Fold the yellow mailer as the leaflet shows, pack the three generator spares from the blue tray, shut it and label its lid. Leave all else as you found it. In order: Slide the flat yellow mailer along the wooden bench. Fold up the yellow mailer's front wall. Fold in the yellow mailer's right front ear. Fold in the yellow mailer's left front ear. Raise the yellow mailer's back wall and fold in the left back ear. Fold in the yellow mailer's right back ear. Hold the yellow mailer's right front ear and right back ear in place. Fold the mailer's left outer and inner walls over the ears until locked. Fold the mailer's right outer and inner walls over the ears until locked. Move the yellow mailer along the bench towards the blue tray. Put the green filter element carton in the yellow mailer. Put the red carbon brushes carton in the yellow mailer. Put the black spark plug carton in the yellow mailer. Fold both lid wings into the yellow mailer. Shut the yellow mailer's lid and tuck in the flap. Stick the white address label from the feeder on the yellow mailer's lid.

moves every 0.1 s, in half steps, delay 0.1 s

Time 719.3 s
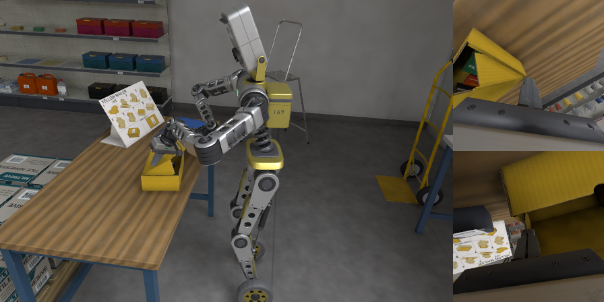C528 R439702636411545498500496400001e467652702 L424690568450586501429459443000e485637507

L442524573477548472500
L448532579485538479500
L458546582490528485500e447510604
L466556584493520491500
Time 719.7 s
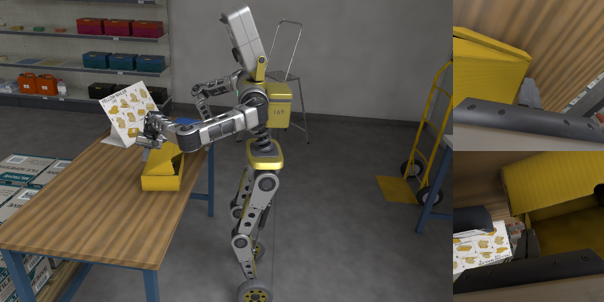C528 R439702636411545498500496400001e467652702 L410695586473596500405473484000e468636528

L468558585496514495500
L470556578498512496500
L479550546499508497500
L489544514
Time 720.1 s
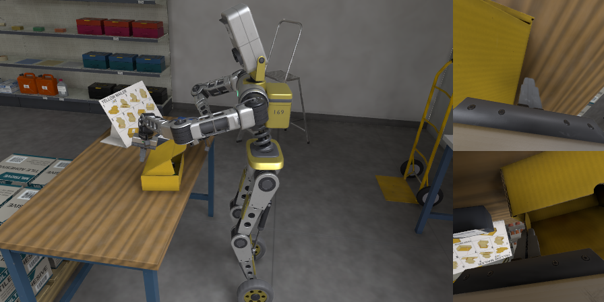C528 R439702636411545498500496400001e467652702 L404706601478598499402478496000e461641550

L495540497
R500500500500500500524 L495538497
L498540499
R507496504499498497500 L503536499
